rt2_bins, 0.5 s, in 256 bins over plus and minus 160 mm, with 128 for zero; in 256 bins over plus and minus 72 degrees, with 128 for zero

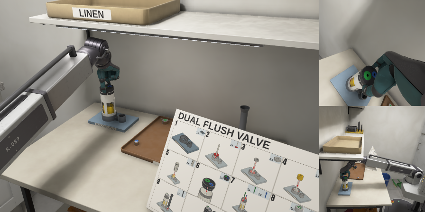R 713 397 164, -1 -1 -100, 76 65 -1, 29, tips 15 12 122, 15 80 123, 6 32 78, -8 29 70, -17 30 61. Base. Camera 119 -657 661, 57 69 -44, 76 -65 -1

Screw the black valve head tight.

0 128 127 129 129 127 62 216 128 128 128 128 128 128 128 127 125 128 128 125 128 128 127 128 128 128
